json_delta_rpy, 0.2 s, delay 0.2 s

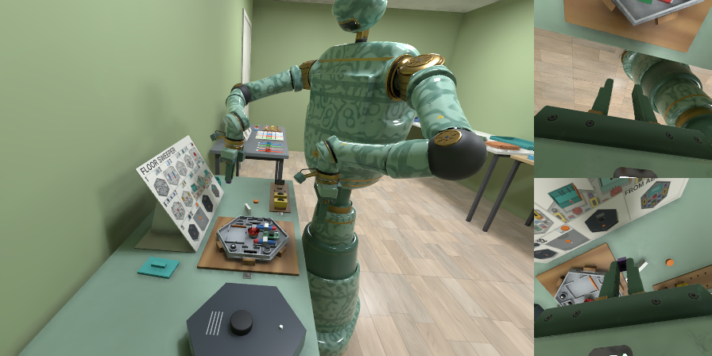R 443 -131 159, 9 -10 -99, -65 -76 1, 13. L 252 179 122, 0 0 -100, -50 -87 0, 32. Base. Camera 725 675 512, -45 -81 -38, -89 46 6

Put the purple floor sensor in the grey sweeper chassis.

{"right": {"position": {"x": -0.3, "y": 39.8, "z": -29.3}, "rotation": {"roll": 0.1, "pitch": 0.0, "yaw": 3.7}, "grip": 0.00}}
